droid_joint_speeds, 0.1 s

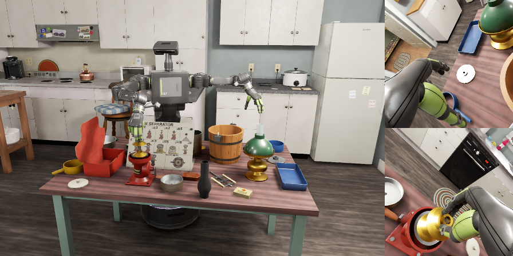R joints 85 31 -82 57 55 -63 47, 709 -274 244, 4 -2 -100, 96 -27 4, 19, tips 15 27 125, 24 59 126, 6 63 125, -10 43 56, -22 42 51. L joints 81 81 -69 103 63 -78 50, 482 484 310, 0 0 -100, -88 -48 0, 96, tips 15 12 123, 24 -106 124, 6 -106 125, -10 -40 66, -21 -39 60. Torso joints 432. Base. Camera 2152 -345 748, -93 23 -30, 24 97 1

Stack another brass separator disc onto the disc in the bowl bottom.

[-0.18, -0.02, 0.00, -0.06, -0.11, 0.17, 0.06, 0.96, 0.000, 0.000, 0.000, 0.000, 0.000, 0.000, 0.000, 0.000, 0.000, 0.000, 0.000, 0.000, 0.000, 0.000, 0.000, 0.00, 0.00, 0.00, 0.00, 0.00, 0.00, 0.00, 0.00, 0.000, 0.000, 0.000, 0.000, 0.000, 0.000, 0.000, 0.000, 0.000, 0.000, 0.000, 0.000, 0.000, 0.000, 0.000, 0.000, 0.000, 0.000, 0.00]
